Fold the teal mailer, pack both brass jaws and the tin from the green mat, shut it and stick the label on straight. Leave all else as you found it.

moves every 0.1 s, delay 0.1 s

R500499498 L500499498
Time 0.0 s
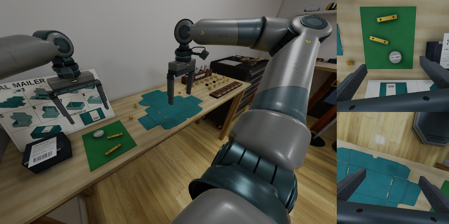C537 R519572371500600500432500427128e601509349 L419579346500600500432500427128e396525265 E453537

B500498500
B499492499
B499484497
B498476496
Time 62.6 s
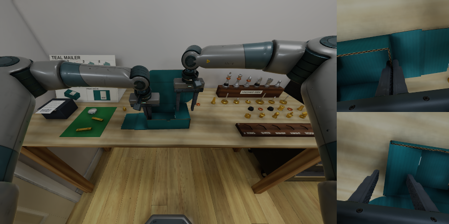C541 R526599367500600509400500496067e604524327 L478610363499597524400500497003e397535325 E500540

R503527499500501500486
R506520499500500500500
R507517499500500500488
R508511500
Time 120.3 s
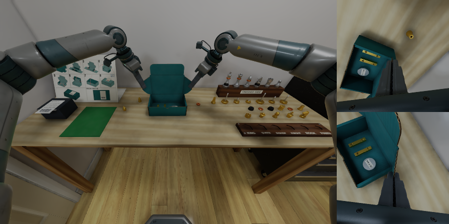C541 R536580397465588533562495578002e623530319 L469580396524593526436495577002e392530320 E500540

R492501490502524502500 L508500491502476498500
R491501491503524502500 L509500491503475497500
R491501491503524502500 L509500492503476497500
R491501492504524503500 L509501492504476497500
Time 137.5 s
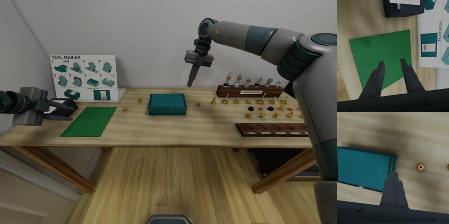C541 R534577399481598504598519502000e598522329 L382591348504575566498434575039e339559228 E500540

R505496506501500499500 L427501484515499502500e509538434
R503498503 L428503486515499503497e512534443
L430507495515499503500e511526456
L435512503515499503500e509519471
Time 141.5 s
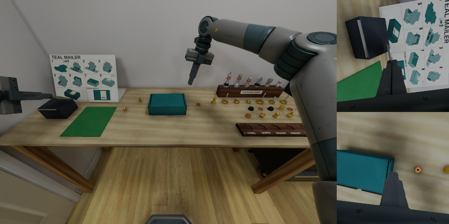C541 R536576401482598504598518502000e597522329 L364575365499555584500416555000e339559230 E500540

L577498511e505474549
L577498511e508469554
L576498511500500500500
L576499510
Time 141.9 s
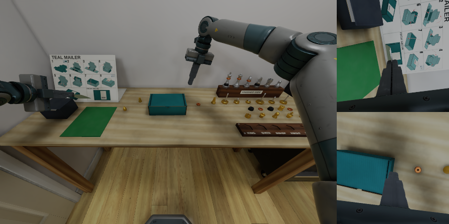C541 R535577401482598505598518502000e597522329 L391576370499554584500416554000e340549249 E500540

L576499510500499500500
L576499511e528465572
L577499511e534466574
L577498511e540467574
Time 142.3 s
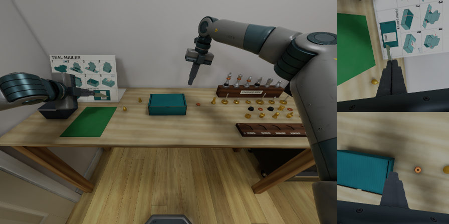C541 R535577401482598505598517502000e597522329 L414576374499555584499416555000e348538271 E500540

L577498511e545470573
L577498511e552473572
L577499511e558476570
L576499510e562479566
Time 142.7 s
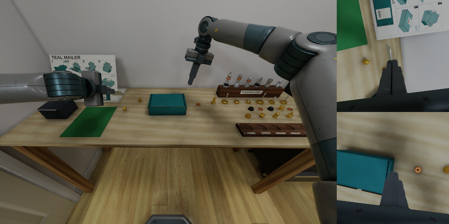C541 R535577401482598505598518502000e597522329 L435575377499554584499416554000e358530288 E500540

L576499510e566482562
L576499510e569485557
L577499511e572487552
L576499511e575491547
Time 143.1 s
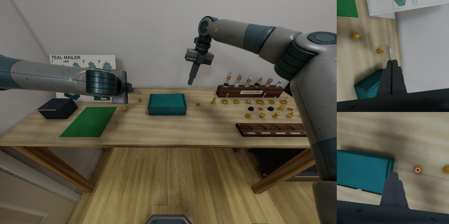C541 R535577401482598505598518502000e597522329 L462575382498555584499416555000e384522312 E500540

L576499511e576494542
L576499510e574495536
L576499510e576497531
L576498510e576498526
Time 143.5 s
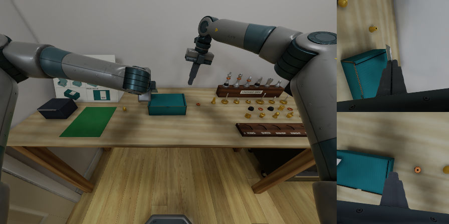C541 R535577401482598505598518502000e596522329 L486575386498555584499416555000e407520325 E500540

L572498510
L552499507
L529499503
hold
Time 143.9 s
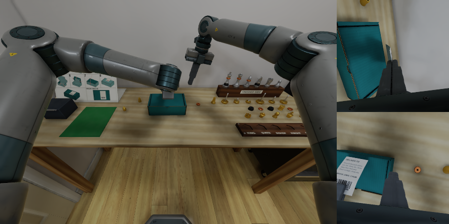C541 R535576401482598505598518502000e596522329 L505575389498555584499416555000e424519330 E500540

L501498499501500499500
hold
hold
hold
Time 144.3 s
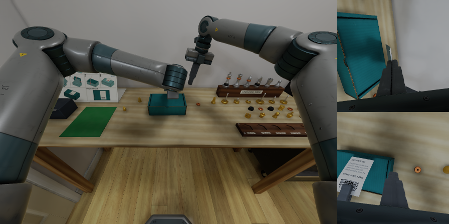C541 R535576401482598505598518502000e596522329 L508575389499554584499416554000e426520330 E500540

R486503499 L499508497
R471506498 L498517494
R459510498 L498524491
R454511498 L497527490
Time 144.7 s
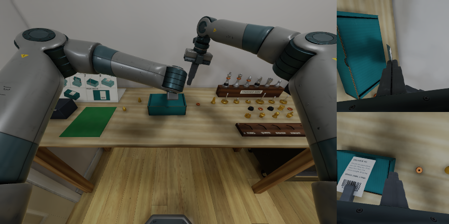C541 R530578401482598504598518502000e592522330 L508578389498554584499416554000e426522331 E500540

R454511499 L499527489499500501500
R455511498 L500527488
R458513498 L500526487e507514505
R463518498501500500500 L500525488
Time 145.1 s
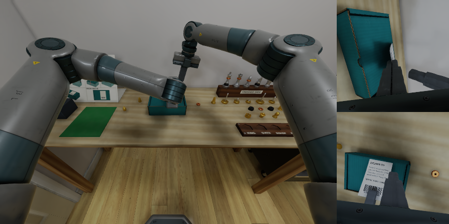C541 R516582400482598504598518502000e582524333 L508587385498555584499416555000e428527333 E500540

R473526499 L500518491
R485533499
R494532499
R498526498
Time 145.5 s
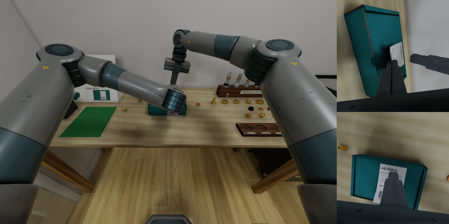C541 R508590400483598505598517502000e578529335 L508593383498555584499416555000e429529334 E500540

R499519498e500509502
R500513498
R500508499
hold
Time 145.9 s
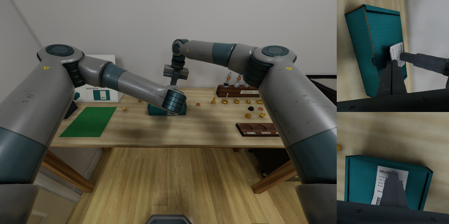C541 R507596400482598505598518502000e579530335 L508593383498555584499416555000e429529334 E500540

hold
hold
L500496500500500500514
L500494502
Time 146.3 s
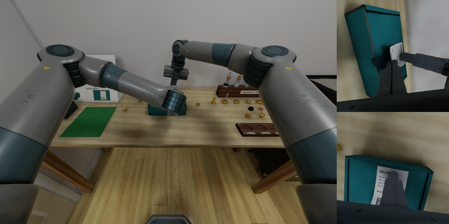C541 R508596401482598505598518502000e579530336 L508593383498555584499416555005e429530334 E500540

hold
L499495499
L500493488
R500503499 L500488476
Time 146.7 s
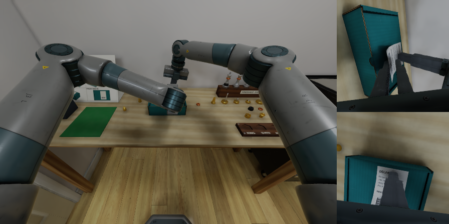C541 R507596401482598505598518502000e578530336 L508591384498555584499416555014e429529334 E500540

R500499499 L501486467
R500494496 L497485464500500500508
R501492481 L480483472e484486493
R501492466 L459480482500499500510e460484487
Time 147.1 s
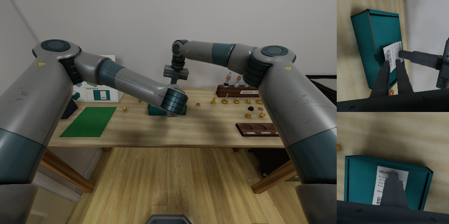C541 R508596400483598505598517502000e579529335 L508587374498555584499416555022e429525332 E500540

R500499465 L442477489e440485481
R500508474 L435477492500500500506e429488475
R499511488 L433477494500500500500e426490470
R500507496 L433478496500500500505e425492465
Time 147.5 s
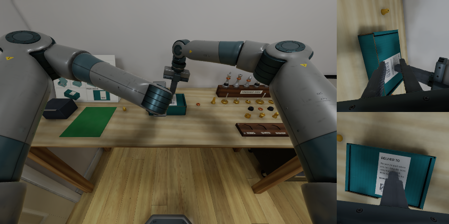C541 R508595392482598506598518502000e585527334 L493581371498555584499416555035e414521328 E500540

R500498498 L433477495
R500493495 L436478495
R500491481 L454484495
R501492467 L474490497
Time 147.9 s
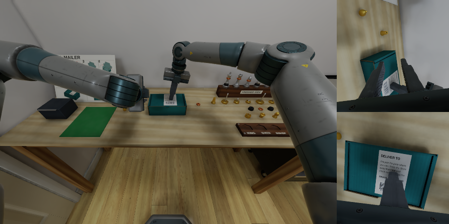C541 R508596390482598505598517502000e586527333 L472575369498555584499416555040e391519316 E500540

R502500467
R503510477
R501512489
hold
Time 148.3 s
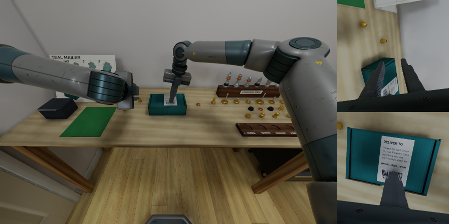C541 R508596382482598506598517502000e591525332 L466572369498555584499416555040e384519311 E500540

hold
R500503498
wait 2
R500493498
R500481498499500500516
R501463498499500499500
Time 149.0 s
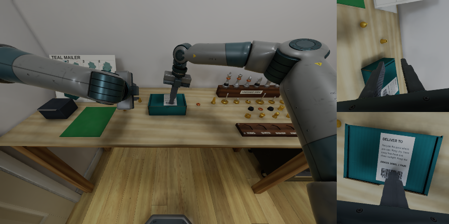C541 R508596381483598505598517502000e592525331 L466572369498555584499416555040e384519311 E500540

R505450499499500498523
R516450500499500497500
R530458501498500497516
R545468502498500497500
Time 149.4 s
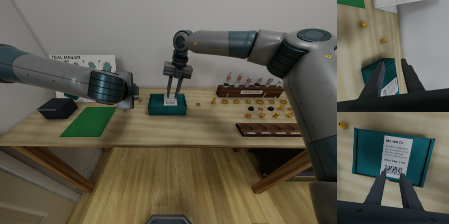C541 R510584381484599504599516502032e591520330 L466572369498555584499416555040e384519311 E500540

R555475503498500497516
R560478503498499497500
R562480503498500497516e529493486
R562480503498500497500
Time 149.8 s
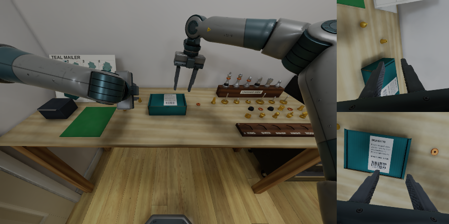C541 R525575382487599502599513502064e598516326 L466572369498555584499416555040e384519311 E500540

R559481503498500497500
R543486501
R525493500
hold
